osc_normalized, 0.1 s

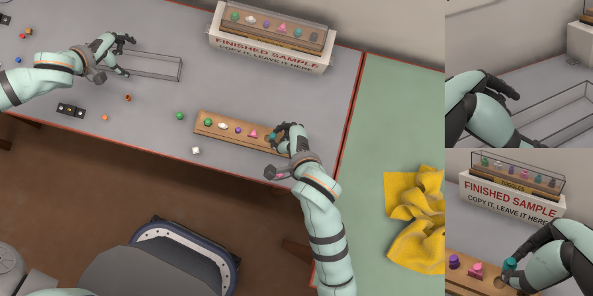R 538 -77 78, -5 51 -86, 100 8 0, 5, tips 13 26 104, 13 51 105, 6 38 55. L 560 304 57, 15 -49 -86, -96 -30 0, 46, tips 13 1 105, 13 -79 106, 5 -37 62. Base. Camera 332 -52 1070, 13 7 -99, 45 -90 0

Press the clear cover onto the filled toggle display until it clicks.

[0.000, 0.014, -0.030, -0.004, 0.002, 0.051, 1.00, 0.000, 0.000, 0.000, 0.000, 0.000, 0.000, 0.000, 0.000, 0.000, 0.000, 0.000, 0.000, 0.000, 0.000, 0.000, -0.15, 0.000, 0.000, 0.000, 0.000, 0.000, 0.000, 0.000, 0.000, 0.000, 0.000, 0.000, 0.000]
